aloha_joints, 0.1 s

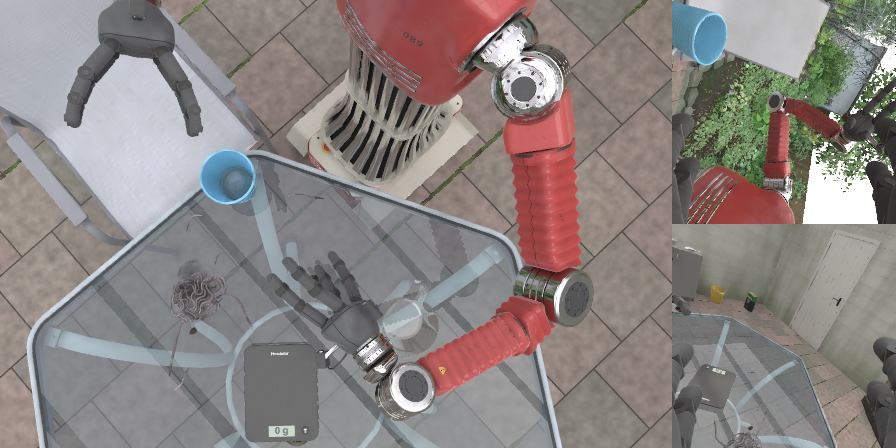R joints 61 31 -20 131 57 -70 88, 518 -70 542, 68 72 -11, 69 -59 42, 126, tips 18 -74 147, 18 74 147, -18 74 147, -18 -74 147. L joints 52 58 -28 95 -40 79 -41, 491 221 392, -4 -97 -22, 36 -22 91, 126, tips 18 74 147, 18 -74 147, -18 -74 147, -18 74 147. Torso joints 394. Camera 445 248 1164, -5 -6 -100, -74 67 -1
[0.904, 1.007, -0.494, 1.663, -0.707, 1.375, -0.707, 1.00, 0.018, 0.074, 0.147, 0.018, -0.074, 0.147, -0.018, -0.074, 0.147, -0.018, 0.074, 0.147, 1.068, 0.543, -0.346, 2.286, 0.996, -1.226, 1.529, 1.00, 0.018, -0.074, 0.147, 0.018, 0.074, 0.147, -0.018, 0.074, 0.147, -0.018, -0.074, 0.147, 0.394]

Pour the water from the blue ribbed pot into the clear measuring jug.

[0.964, 0.942, -0.649, 1.639, -0.764, 1.362, -0.428, 1.00, 0.018, 0.074, 0.147, 0.018, -0.074, 0.147, -0.018, -0.074, 0.147, -0.018, 0.074, 0.147, 1.068, 0.543, -0.345, 2.286, 0.998, -1.226, 1.528, 1.00, 0.018, -0.074, 0.147, 0.018, 0.074, 0.147, -0.018, 0.074, 0.147, -0.018, -0.074, 0.147, 0.394]
